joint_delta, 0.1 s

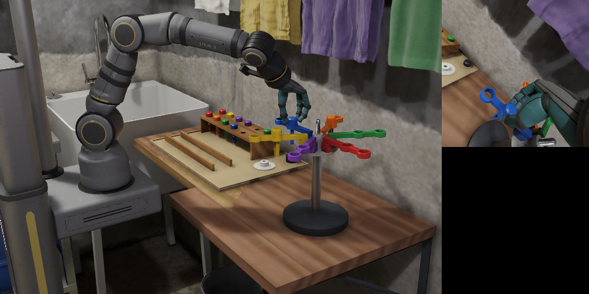R joints 35 18 -14 85 39 57 -62, 460 -289 244, 2 3 -100, 100 -1 2, 24, tips 14 21 105, 16 58 107, 3 56 105. Torso joints 502. Base. Camera -311 -1288 632, 46 82 -34, 86 -50 -3

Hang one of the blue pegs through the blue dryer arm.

R500500500500500500500511t500495499i500506499m500506500 B500500500
